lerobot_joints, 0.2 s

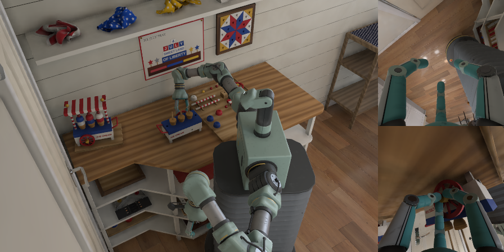R joints 98 78 -124 58 -71 105 -11, 377 -551 47, 2 64 -77, -59 63 51, 9, tips 0 -8 143, 14 4 145, -14 3 145. L joints 134 71 -99 128 -108 134 -54, 304 335 279, 0 0 -100, 42 -91 0, 60, tips 0 38 147, 33 -18 146, -33 -19 147. Torso joints 321. Base. Camera 304 1001 1395, 1 -73 -68, -100 2 -4
{"right_j1.pos": 97.9, "right_j2.pos": 78.1, "right_j3.pos": -123.8, "right_j4.pos": 57.8, "right_j5.pos": -70.8, "right_j6.pos": 105.5, "right_j7.pos": -10.5, "right_grip.pos": 6, "right_thumb_x.pos": 0.0, "right_thumb_y.pos": -8.0, "right_thumb_z.pos": 142.5, "right_index_x.pos": 14.5, "right_index_y.pos": 3.8, "right_index_z.pos": 145.2, "right_middle_x.pos": -14.1, "right_middle_y.pos": 3.2, "right_middle_z.pos": 145.1, "left_j1.pos": 134.0, "left_j2.pos": 71.1, "left_j3.pos": -99.3, "left_j4.pos": 128.3, "left_j5.pos": -108.4, "left_j6.pos": 134.5, "left_j7.pos": -54.3, "left_grip.pos": 42, "left_thumb_x.pos": 0.0, "left_thumb_y.pos": 38.0, "left_thumb_z.pos": 146.7, "left_index_x.pos": 32.8, "left_index_y.pos": -18.4, "left_index_z.pos": 146.2, "left_middle_x.pos": -32.6, "left_middle_y.pos": -19.0, "left_middle_z.pos": 146.7, "t1.pos": 320.9, "forward.pos": 0.0, "left.pos": 0.0, "turn_left.pos": 0.0}

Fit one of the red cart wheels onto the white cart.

{"right_j1.pos": 97.6, "right_j2.pos": 78.7, "right_j3.pos": -123.7, "right_j4.pos": 59.9, "right_j5.pos": -70.4, "right_j6.pos": 105.2, "right_j7.pos": -8.9, "right_grip.pos": 0, "right_thumb_x.pos": 0.0, "right_thumb_y.pos": -7.3, "right_thumb_z.pos": 142.4, "right_index_x.pos": 1.5, "right_index_y.pos": 1.0, "right_index_z.pos": 139.2, "right_middle_x.pos": -1.9, "right_middle_y.pos": 0.7, "right_middle_z.pos": 139.2, "left_j1.pos": 134.0, "left_j2.pos": 71.1, "left_j3.pos": -99.3, "left_j4.pos": 128.3, "left_j5.pos": -108.4, "left_j6.pos": 134.5, "left_j7.pos": -54.3, "left_grip.pos": 42, "left_thumb_x.pos": 0.0, "left_thumb_y.pos": 38.3, "left_thumb_z.pos": 146.0, "left_index_x.pos": 33.2, "left_index_y.pos": -18.5, "left_index_z.pos": 146.3, "left_middle_x.pos": -32.8, "left_middle_y.pos": -18.5, "left_middle_z.pos": 146.3, "t1.pos": 320.9, "forward.pos": 0.0, "left.pos": -0.1, "turn_left.pos": 0.0}
